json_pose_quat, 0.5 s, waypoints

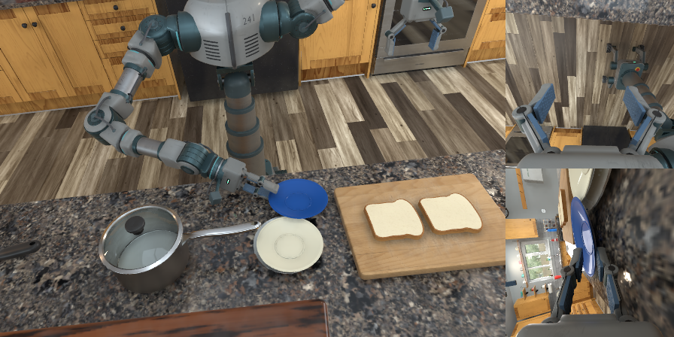R 571 54 29, 38 86 -33, -4 -35 -94, 20. L 402 434 281, 0 0 -100, 0 -100 0, 96. Base. Camera 1184 8 703, -72 1 -69, 10 99 -9
{"right": {"position": [0.571, 0.054, 0.029], "rotation": [0.558, -0.807, 0.127, -0.149], "gripper": 0.020}, "left": {"position": [0.402, 0.434, 0.281], "rotation": [0.001, 1.000, 0.000, -0.001], "gripper": 0.096}, "base": [0.000, 0.000, 0.000]}

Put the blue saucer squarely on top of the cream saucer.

{"right": {"position": [0.572, 0.055, 0.029], "rotation": [0.558, -0.806, 0.128, -0.149], "gripper": 0.001}}
